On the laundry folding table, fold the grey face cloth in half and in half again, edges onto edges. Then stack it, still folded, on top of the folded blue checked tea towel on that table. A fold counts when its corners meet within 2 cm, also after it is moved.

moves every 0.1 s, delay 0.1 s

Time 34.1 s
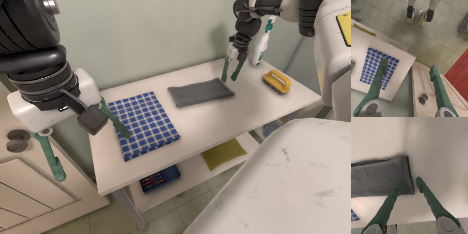C547 R566629432492600498594508532040e586530365 L457578296500600500427500432124e416476238

R499513501
R499519501499501499500
R499522501
R499520501
R500515500
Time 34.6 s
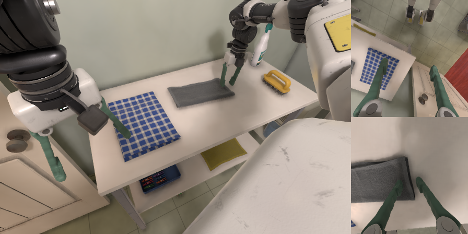C547 R565638432493600497595507531040e582534366 L457578296500600500427500432124e416476238

R500509500
R500506500501500500492e503507500
R499504499
R497504499500500500485
R496504499
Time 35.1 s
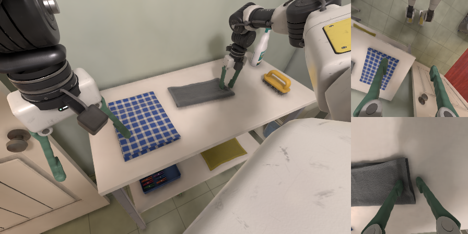C547 R565640432493600498595508531039e583537366 L457578296500600500427500432124e416476238

R495504499500500499477
R495504498
R495504498500500499471
R497505499
R497504499500500499492
